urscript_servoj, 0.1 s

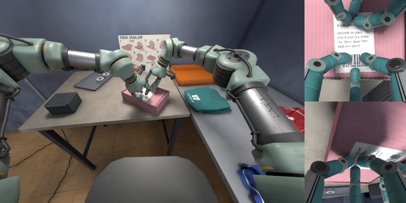R joints 105 10 -107 51 -75 88 50, 632 -3 944, -1 42 -91, -75 59 28, 8, tips 0 -11 146, 10 7 147, -10 6 147. L joints 116 27 -111 106 -110 64 -28, 560 42 946, 41 -27 -87, -11 -96 24, 22, tips 0 18 147, 15 -9 147, -18 -10 147. Torso joints 250. Base. Camera 108 -1 1293, 74 -2 -67, -2 -100 0
servoj([1.8278, 0.1741, -1.8759, 0.8832, -1.3008, 1.5293, 0.8709]) # right
rq_move(241) # right
set_thumb([0.000, -0.011, 0.146]) # right
set_index([0.010, 0.007, 0.147]) # right
set_middle([-0.010, 0.006, 0.147]) # right
servoj([2.0159, 0.4661, -1.9372, 1.8483, -1.9184, 1.1182, -0.4959]) # left
rq_move(216) # left
set_thumb([0.000, 0.018, 0.147]) # left
set_index([0.015, -0.009, 0.147]) # left
set_middle([-0.018, -0.010, 0.147]) # left
set_torso([0.250])
set_base([0.000, 0.000, 0.0000])

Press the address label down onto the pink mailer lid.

servoj([1.8194, 0.1711, -1.8785, 0.8756, -1.3018, 1.5291, 0.8666]) # right
rq_move(232) # right
set_thumb([0.000, -0.018, 0.150]) # right
set_middle([-0.011, 0.007, 0.147]) # right
servoj([2.0044, 0.4653, -1.9414, 1.8498, -1.9311, 1.1105, -0.4852]) # left
rq_move(220) # left
set_index([0.016, -0.009, 0.147]) # left
set_middle([-0.014, -0.008, 0.146]) # left
